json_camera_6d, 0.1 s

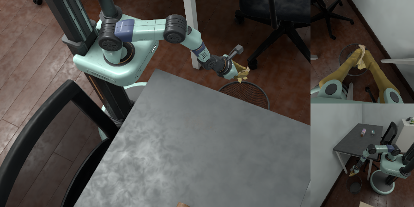R 348 -124 1536, 73 13 67, 29 83 -48, 3. Camera 1929, -16 -45 -88
{"arm": {"position": [0.348, -0.124, 1.536], "rotation": [0.618, -0.543, -0.569, 0.288, 0.829, -0.479], "gripper": 0.003}}

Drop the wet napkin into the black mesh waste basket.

{"arm": {"position": [0.356, -0.108, 1.571], "rotation": [0.620, -0.551, -0.559, 0.305, 0.825, -0.475], "gripper": 0.005}}
